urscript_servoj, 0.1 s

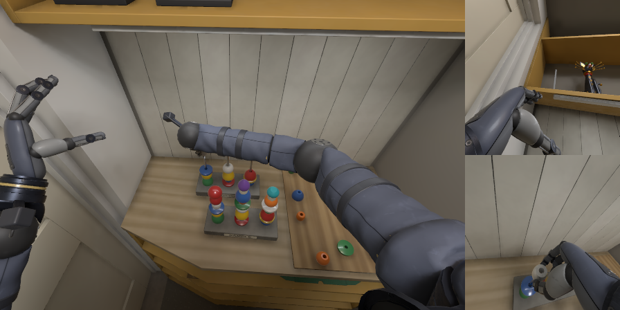R joints 66 11 -80 70 26 -84 116, 674 -51 234, 22 19 -96, 65 -76 0, 15, tips 15 26 124, 15 66 125, 7 44 63, -10 42 56, -22 42 51. L joints 4 34 -4 132 -11 -10 89, 517 183 554, 72 -69 -3, -41 -39 -82, 96, tips 15 12 123, 21 -106 124, 4 -106 125, -13 -107 122, -28 -104 102. Torso joints 896. Camera 127 -20 787, 66 -17 -73, -25 -97 0
servoj([1.1518, 0.1922, -1.4043, 1.2168, 0.4560, -1.4743, 2.0303]) # right
rq_move(216) # right
set_thumb([0.015, 0.026, 0.124]) # right
set_index([0.015, 0.066, 0.125]) # right
set_middle([0.007, 0.044, 0.063]) # right
set_ring([-0.010, 0.042, 0.056]) # right
set_little([-0.022, 0.042, 0.051]) # right
servoj([0.0626, 0.5891, -0.0772, 2.2969, -0.1936, -0.1793, 1.5461]) # left
rq_move(0) # left
set_thumb([0.015, 0.012, 0.123]) # left
set_index([0.021, -0.106, 0.124]) # left
set_middle([0.004, -0.106, 0.125]) # left
set_ring([-0.013, -0.107, 0.122]) # left
set_little([-0.028, -0.104, 0.102]) # left
set_torso([0.896])

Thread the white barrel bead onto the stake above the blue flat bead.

servoj([1.1470, 0.1905, -1.4051, 1.2105, 0.4523, -1.4671, 2.0311]) # right
rq_move(255) # right
set_thumb([0.016, 0.042, 0.120]) # right
set_index([0.017, 0.048, 0.120]) # right
